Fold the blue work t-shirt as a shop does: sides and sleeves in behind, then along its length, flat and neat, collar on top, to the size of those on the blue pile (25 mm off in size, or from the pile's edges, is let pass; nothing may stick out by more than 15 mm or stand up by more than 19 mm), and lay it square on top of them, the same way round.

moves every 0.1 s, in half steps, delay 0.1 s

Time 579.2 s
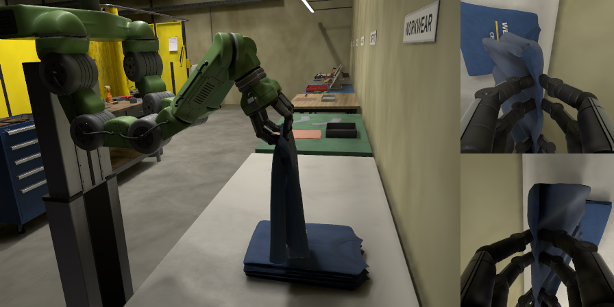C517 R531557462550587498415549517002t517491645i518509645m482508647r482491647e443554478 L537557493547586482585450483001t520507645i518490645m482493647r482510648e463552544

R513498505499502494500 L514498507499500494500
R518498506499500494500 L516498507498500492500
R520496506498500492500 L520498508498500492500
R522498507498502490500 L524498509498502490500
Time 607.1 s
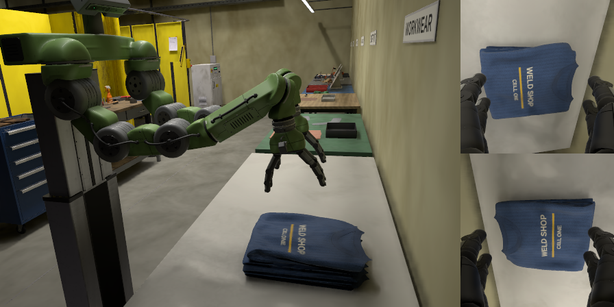C517 R540592470517598496405517525126t519426647i518574646m482573647r482426646e458559482 L553591518517598496595483476126t519574647i518426646m482426647r482574647e479561554

R490504502t500511500i500488500m500489500r500512500 L490502502t500489500i500512500r500489500
R487506505t500509500i500488500m500489500r500511500 L486506503t500491499i500511499m500510499r500490499
R483510506t500507500i500488500m500489500r500511500 L482510504t500494499i500511499m500510499r500490499
R481510506t500506500i500488500m500489500r500512500 L480510504t500494500i500512500m500511500r500489500
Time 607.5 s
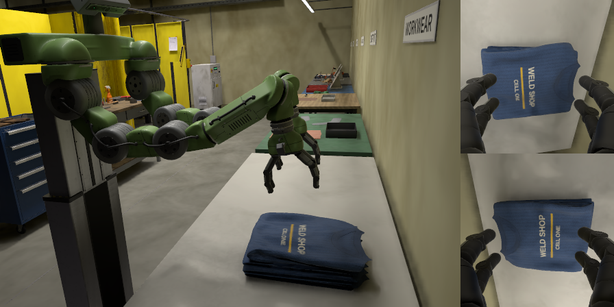C517 R539593470517598496405517525104t519439647i518559647m482560647r482441647e457560483 L551593519517598496595482476104t519561647i518441646m482440647r482560647e478562554

R479514505t500505500i500488500m500489500r500511500 L479514505t500494500i500513500m500512500r500488500
R477516505t500506500i500488500m500489500r500511500 L477518505t500493500i500513500m500512500r500488500
R475520506t500507500i500488500m500489500r500512500 L475520506t500492500i500513500m500512500r500488500
R473522508t500508500i500488500m500489500r500512500 L473520506t500492500i500512500m500512500r500488500
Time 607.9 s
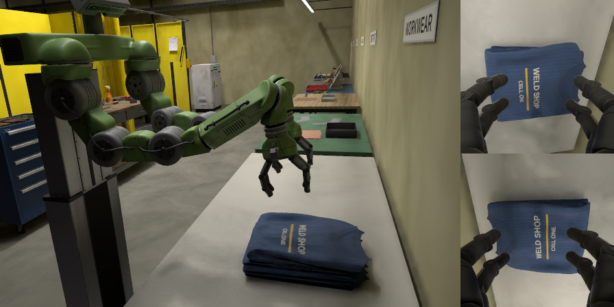C517 R535596471517598496405518525082t519447647i518544647m482547647r482454647e454564483 L547596519517598496595482476081t519553647i518456646m482454647r482546647e475566555

R473524508t500509500i500488500m500489500r500512500 L470524504t500492500i500512500m500512500r500488500
R471526508t500509500i500488500m500488500r500512500 L468526505t500491500i500512500m500512500r500488500
R469530509t500509500i500490500m500488500r500511500 L469530507500498502500t500491500i500510500m500512500r500488500
R469532509500498502500t500510500i500495500m500495500r500505500 L469530507t500490500i500505500m500505500r500495500
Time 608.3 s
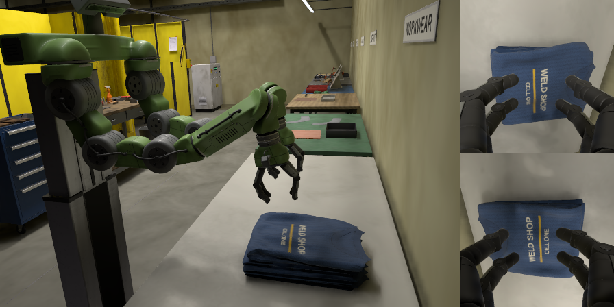C517 R529602472517598496405518525057t519457647i518531647m482534647r482468647e449570484 L541602520517598496595482476057t519542647i518470646m482467647r482532647e470572557

R469532509t500512500i500496500m500494500r500505500 L469534507t500488500i500503500m500505500r500495500
R469534509t500512500 L468536505t500488500m500503500
R471538508t500503499i500493499m500492499r500508499 L468536505t500498500i500506500m500507499r500493499
R471538508t500510497i500483495m500482495r500517495 L468536505t500491497i500517495m500517495r500483495
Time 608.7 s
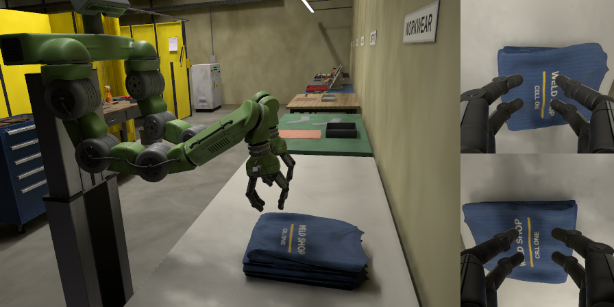C517 R523609474516599496404517524039t519471647i518526647m482527647r482474647e443577485 L535609521517599496596483476039t519529647i518474646m482474647r482526647e465579559

R471538506t500504499i500497499m500497499r500503499 L471538506t500499500i500501500m500501500r500499500
R473540506t500503501i500505501m500504501r500495501 L473540506500500502500t500491498i500507498m500507498r500493498
R475540508500500502500t500499501 L475540506t500500501i500491502m500491502r500509502
R477540507 L477540505i500493502
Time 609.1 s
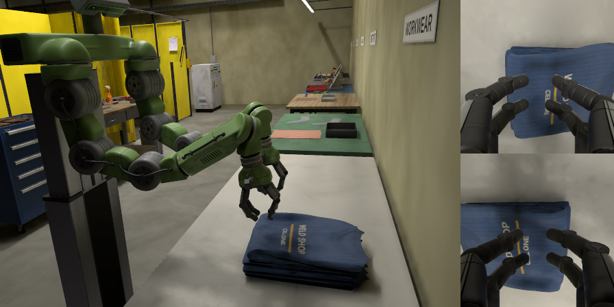C517 R518618476516599496404517524030t519475646i518521646m482522646r482479646e437583486 L529618522516599496596484476025t519524645i518482645m482482645r482518645e459586561

R479540507 L479540505m500493502
R481540506m500501500 L478540503
R480540504 L478538503500500502500i500499500
R482536504 L480538504
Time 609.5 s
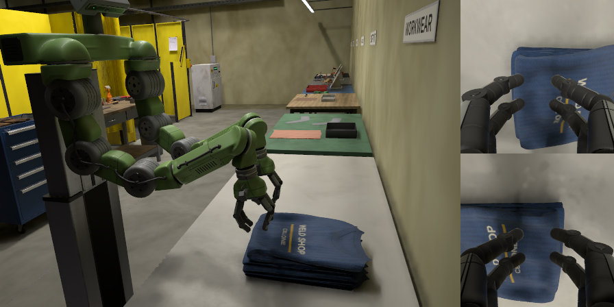C517 R514627477516599496404516524034t519475646i518525646m482525647r482475647e432589487 L525627523515599496596484476034t519525646i518475647m482475647r482525646e454591563

R485538505500500502500 L484538503
R487534505 L486536503
R487534505 L488532503
R488532503 L488530503
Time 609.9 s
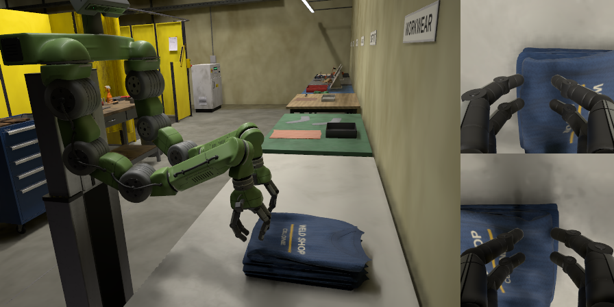C517 R511634478515599497404515524034t519475646i518525646m482525647r482475647e428593488 L522635524515599497596485476034t519525646i518475647m482475647r482525646e451595565

R491528504 L488528503500500502500
R491524504500500500500 L490526502
R493522504 L493522504
R494520501500500502500 L494520501
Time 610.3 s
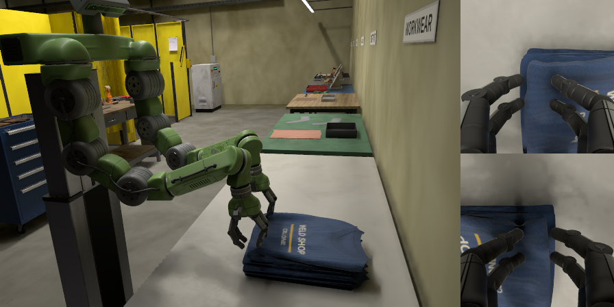C517 R509641478514599497404515524034t519475646i518525646m482525647r482475647e425596488 L520641524514599497596486476034t519525646i518475647m482475647r482525646e449598566

R496514501 L496514501
R494512501 L496512501
R496508501 L497508503
R496504501 L496504501
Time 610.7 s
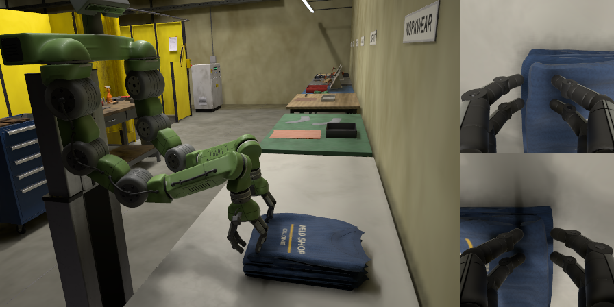C517 R509644478514599497404514524034t519475646i518525646m482525647r482475647e425597488 L520644524514599497596486476034t519525646i518475647m482475647r482525646e448599567

L496500501
hold
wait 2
L500500500
R498500500 L500502500
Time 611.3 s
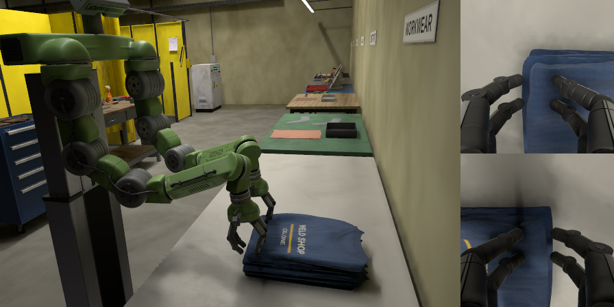C517 R508644478514599497404514524034t519475646i518525646m482525647r482475647e424597488 L519644524514599497596486476034t519525646i518475647m482475647r482525646e447599567

L498504502
L498506502
R498500502 L498506500
L500506500
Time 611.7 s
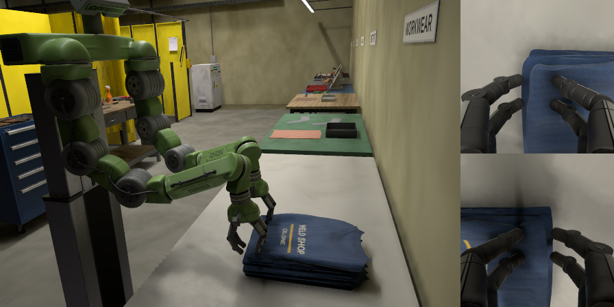C517 R508645478514599497404514524034t519475646i518525646m482525647r482475647e424597488 L520645524514599497596486476034t519525646i518475647m482475647r482525646e447599567

Rt500499501 L498506500
R500500500 L498506502
L498506500
R498500500 Lt500501501r500500501
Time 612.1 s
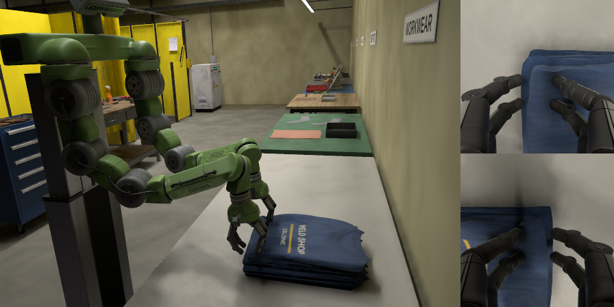C517 R509645479514599497404514524035t519474647i518525646m482525647r482475647e424597488 L520647524514599497596486476034t519525646i518475647m482475647r482525646e447600567

R498500500
R498502500 L500504502
Rt500500499 Lr500501501
Rt500501499
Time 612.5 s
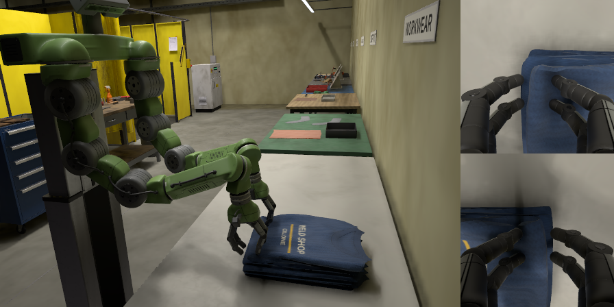C517 R509645478514599497404514524035t519474647i518525646m482525647r482475647e424597488 L520647524514599496596485476034t519525647i518475647m482475647r482525646e447600567

R500500500
Lr500502501
hold
Lr500503501
hold
Rm500499500r500501500 Lt499500500m500501500r500501501
R500502502500500498500t500504500i500495500m500495500r500505500 L498504500500500500500t500495500i500505500m500505500r500495500
R502504502499500494500 L500504500499500496500
R502506500498500490500t500504500m500494500r500505500 L500504500498500492500t500495500i500505500m500505500r500495500
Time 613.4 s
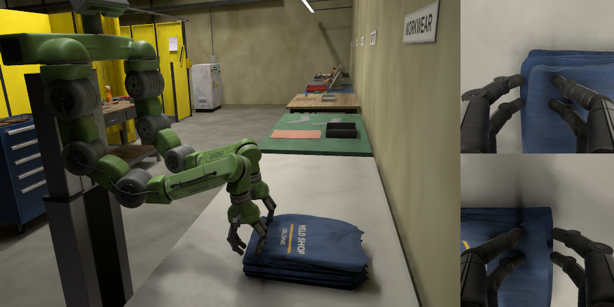C517 R509646478514599497404515524033t519475646i518525646m482524647r482476647e424597488 L520647524515599496596485476032t518524647i518475647m482476647r482523647e447600567

R502506500498500490500t500504500i500495500m500494500r500505500 L500504500498500492500t500494500i500505500m500506500r500495500
R500504500496500491500t500504500i500495500m500494500r500505500 L500504500498500492500i500505500r500495500
R502502500496500491500t500504500m500494500r500505500 L500504500498500492500t500494500i500505500m500506500r500495500
R504502499498500490500t500504500i500495500m500494500r500506500 L502504500498500490500t500494500i500505500m500506500r500495500
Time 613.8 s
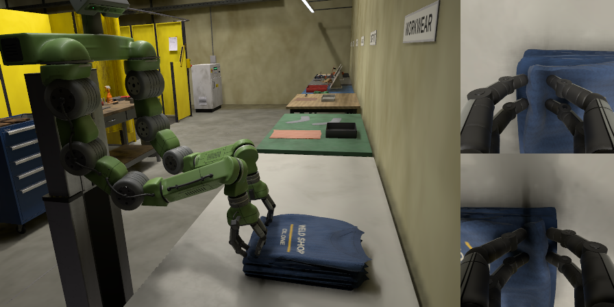C517 R510647478521598495405521524022t519481646i518519647m482518647r482481647e421599489 L521647524521598495595479477021t518518647i518481647m482482647r482519647e445601568

R504504499498500492500t500504500i500495500m500494500r500506500 L502504500498500490500t500494500i500505500m500506500r500495500
R502502500498500492500t500504500i500495500m500494500r500506500 L502504500498500492500t500493500i500506500m500506500r500495500
R502502502498500490500t500504500i500495500m500494499r500506499 L502504500498500492500t500493499i500506500m500506500r500494500
R504502499498500490500t500505500i500495500m500493499r500507499 L502504500498500490500t500492499i500506500m500507499r500494500
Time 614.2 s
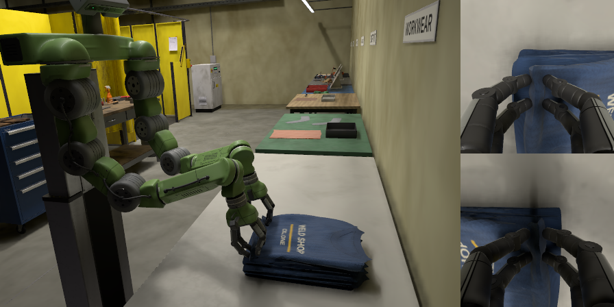C517 R511647478527596493407528523013t519485646i518514647m482513647r482486647e418601489 L522647523527596493593472477011t518513648i518486647m482487647r482515647e442603569

R504502499498500490500t500505500i500494500m500492499r500507499 L500504500496500491500t500497499i500507499m500508499r500493499
R504500499498500490500t500505500i500494500m500497499r500507499 L502506502496500493500i500508499m500503499r500492499
R504500499496500491500t500506499i500493499r500508498 L504504501498500492500i500503499r500491499
Rt500507499i500492498r500504498 L504504499498500492500t500489496i500512495m500513495r500488495
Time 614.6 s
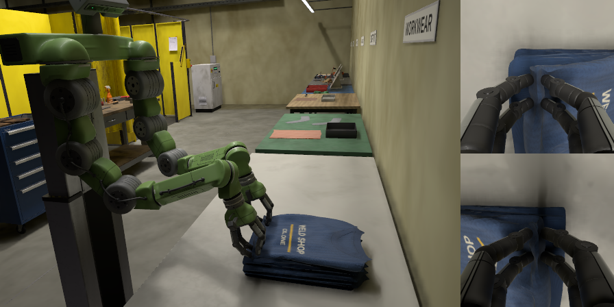C517 R512647478534594492409535523008t519488647i518512648m482511648r482488648e415603490 L523647523533594491591465478007t518512648i518488648m482488648r482513648e439604571

R502502500499500496500t500505499i500496498 Lt500480491i500524487m500527487r500476487
Rt500512495i500482492m500482492r500517492 Lt500473485i500535478m500538477r500465477
R500502500500500500500t500520489i500469483m500469484r500530484 Lt500473484i500536477m500538476r500465476
Rt500526484i500461475m500462476r500538476 Lr500465477
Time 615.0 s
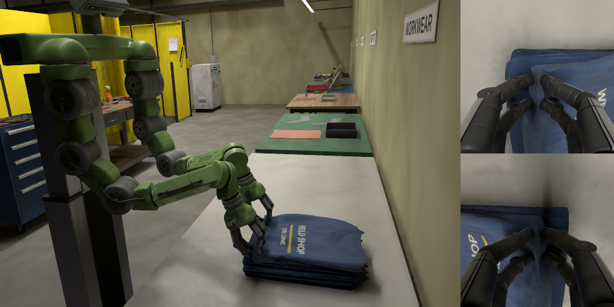C517 R512647478537593491410538522005t519490648i518511648m482512647r482490647e414603490 L523647523537593490590462478004t518509647i518489647m482490647r482510647e438605572

hold
hold
Rm500464477
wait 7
L500500502502500500500
R502502498500498500500 L502498502
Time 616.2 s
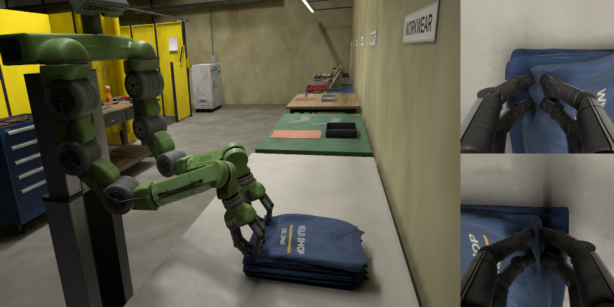C517 R512646478537592490410538522003t519491647i518509647m482510647r482491647e414603490 L523647523537592490590462478003t518509647i518489647m482490647r482509647e438605572

R503498497 L504494499502500500500m500536477
R505492497 L506488499
R506486499500500498500 L508484498
R508482498 L510480498500500498500
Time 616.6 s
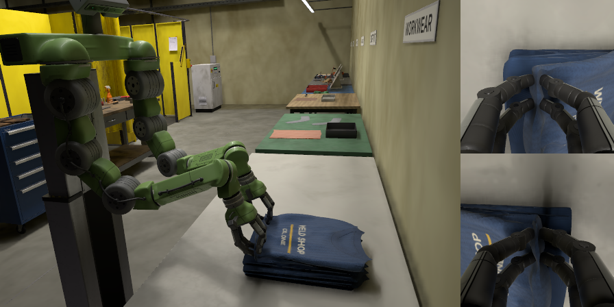C517 R513645477537592491410538521002t519491647i518509647m482510647r482491647e415603490 L524645523537593491590462478003t518509647i518489647m482490647r482509647e439605571

R510474498500500498500 L510474498499500496500
R512468497499500496500 L512468497
R512464497 L514464497499502496500
R514462497499500496500 L514462497499502496500
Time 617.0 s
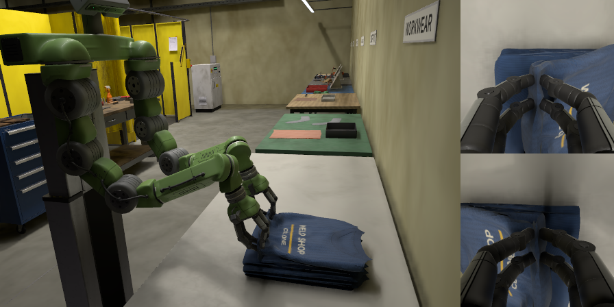C517 R516640477539592490411540521002t519491647i518509647m482510647r482491647e416602490 L527640522539592490589460478003t518509647i518490647m482490647r482509647e441603570

R518458496499500496500 L516458497499500494500
R518456498499500494500 L520456496
R520454498499502494500 L520454496499500496500
R520452498499502494500 L522450497499500494500
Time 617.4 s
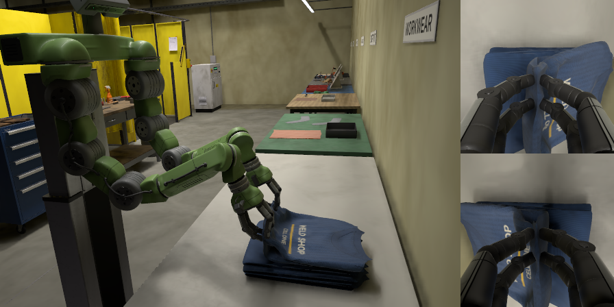C517 R520631476542590490412543521002t519491647i518509647m482510647r482491647e420599489 L531631521541591490588458478003t518509647i518490647m482490647r482509647e444601568

R522446499499500494500 L524448499498500492500
R523444501499500494500 L524446499498502492500
R527442500498500492500 L525444501499502494500
R527442502498500492500 L529442502498500492500
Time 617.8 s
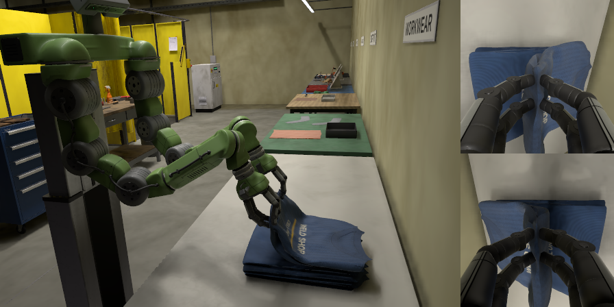C517 R525620476545588489414547522002t519491647i518509647m482510647r482491647e425596489 L537620521546588488585453478003t518509647i518490647m482490647r482509647e448598566

R529442504498500492500 L529440504498500492500
R529442504498500492500 L529438504498500492500
R528438506498500492500 L530440506498500492500
R528438508496500493500 L530440508498500492500
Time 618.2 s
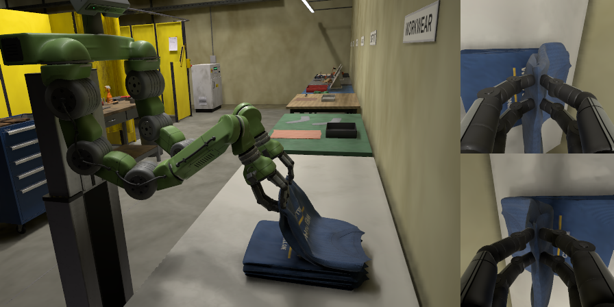C517 R532608476550586488417552521002t519491647i518509647m482509647r482491647e431591489 L543608521550586487583449479003t518509647i518490647m482490647r482510647e454593564

R527442510496500493500 L529442510498500492500
R527442512498500492500 L527442510498500492500
R525444513498502492500 L527442512498502492500
R526444515498502492500 L528446514498502492500
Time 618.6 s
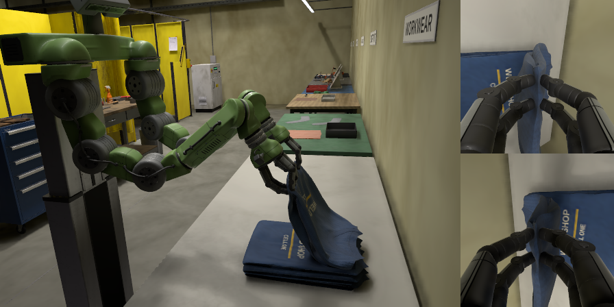C517 R538596478554583486420556520002t519490647i518509647m482509646r482491647e438586490 L550596523554583486580444479003t518509647i518490646m482491647r482510647e459588562

R527446519498500492500 L527446519498500492500
R526448523498500492500 L527448521499500494500
R524450525499500494500 L526450525499502494500
R524452527499500494500 L526452527499502494500
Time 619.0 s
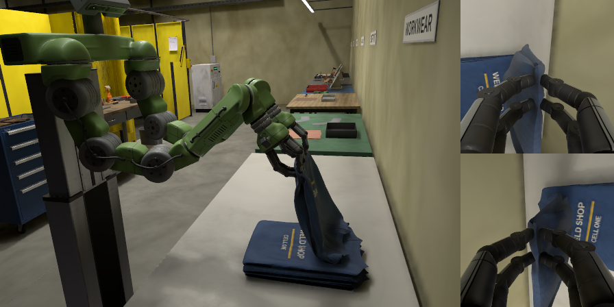C517 R544585482558580485423560520002t519490647i518508647m482509646r482491647e444580492 L557585527558580485578440479003t518509647i518490646m482491646r482510647e465583563

R523454530499500494500 L525454529499500494500
R521458530499502494500i500464477 L525456529499500494500
R521460530499502494500 L523460530499502494500
R521462528499500494500 L521462528499502494500
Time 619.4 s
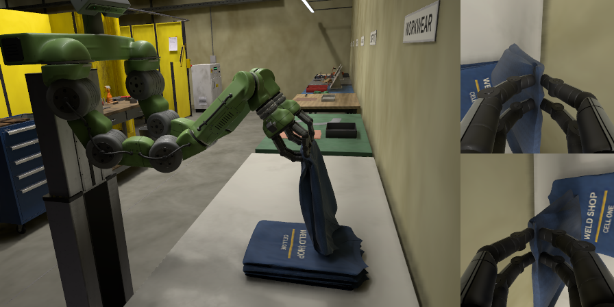C517 R550576488561578483425563521002t519490647i518508647m482509646r482491647e449573495 L563576533560578484575437479003t519509647i518490646m482491646r482510647e470578564

R516466527 L518466527
R514468526499500496500 L516468525499500496500
R513470524499502496500 L515470523499500496500
R513474522499500496500 L513474522499500496500
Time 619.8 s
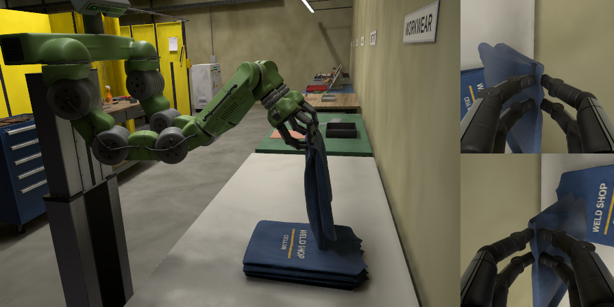C517 R555569494562576483427565520002t519490647i518508647m482509646r482491647e453568498 L568569538562576483573435479003t519510647i518490646m482491646r482510647e474574567

R510476518499500496500 L511478520
R508480517499500496500 L508480517499500496500
R505486515 L507484513
R503488512 L504488509
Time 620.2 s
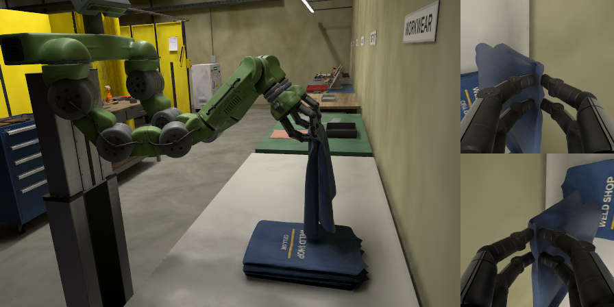C517 R558565498564575482428566520002t519490647i518508647m482509646r482490647e456564501 L570565542564575482572434479003t519510647i518490646m482491646r482510647e476571569

R501492506m500465478 L501490506
R498492502 L498492502
L498496500
hold
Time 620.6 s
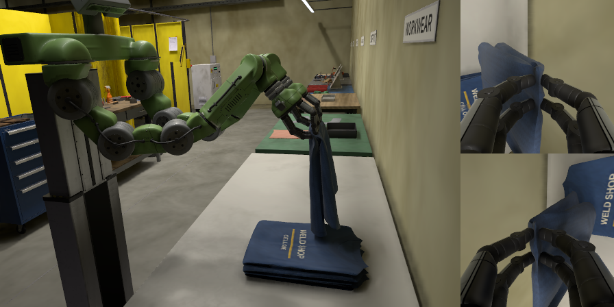C517 R558563499564575482428566520002t519490647i518508647m482509646r482490647e456563502 L572564544564575482572434479003t519510647i518490646m482491646r482510647e478570570

hold
R498498498
hold
hold
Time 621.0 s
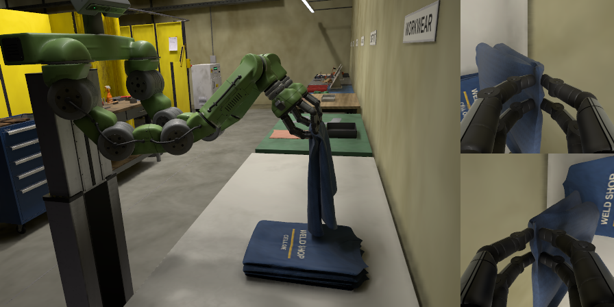C517 R558563499564575482428566520002t519490647i518508647m482509646r482490647e457563502 L572564544564575482572434479003t519510647i518490646m482491646r482510647e478570570

L496496499
R495498497 L495496497
hold
hold
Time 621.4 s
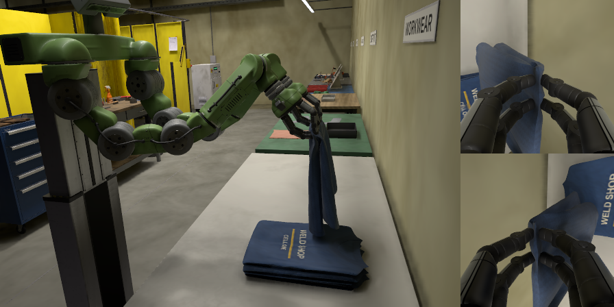C517 R558564499564575482428566520002t519490647i518508647m482509646r482490647e457563502 L571563543564575482572434479003t519510647i518490646m482491646r482510647e478570570

hold
hold
hold
hold
